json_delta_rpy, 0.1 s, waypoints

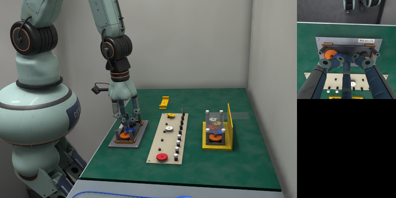R 289 -144 55, 0 0 -100, 61 79 0, 0, tips 0 -6 147, 7 4 147, -8 5 147. Base. Camera 426 -980 475, -6 92 -38, 100 3 -8

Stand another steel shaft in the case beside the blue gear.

{"arm": {"position": {"x": 0.0, "y": 0.1, "z": 0.9}, "thumb": {"thumb_x": 0.0, "thumb_y": -1.6, "thumb_z": 0.0}, "index": {"index_x": 0.5, "index_y": 0.5, "index_z": 0.0}, "middle": {"middle_x": -0.5, "middle_y": 0.5, "middle_z": 0.0}}, "base": {"forward": 0.3, "left": 0.5, "turn_left": 0.0}}
